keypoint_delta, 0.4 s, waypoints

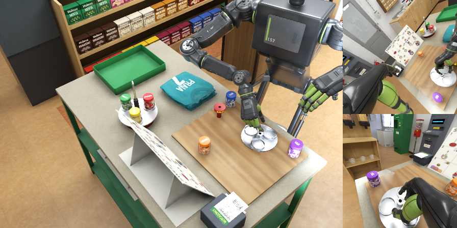R 335 1056 915, 52 84 -17, -30 -1 -96, 25, tips 15 19 124, 16 75 125, 6 44 74, -10 41 66, -22 39 59. L 441 753 747, 0 100 0, 97 0 23, 96, tips 15 12 123, 21 -106 124, 4 -106 125, -13 -107 122, -28 -104 102. Base. Camera 1955, -4 73 69, 100 6 0

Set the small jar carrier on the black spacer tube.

R498501501502500504499500496t500499500i500500500m500500500r500500500l500500500 L500500500 B500500500
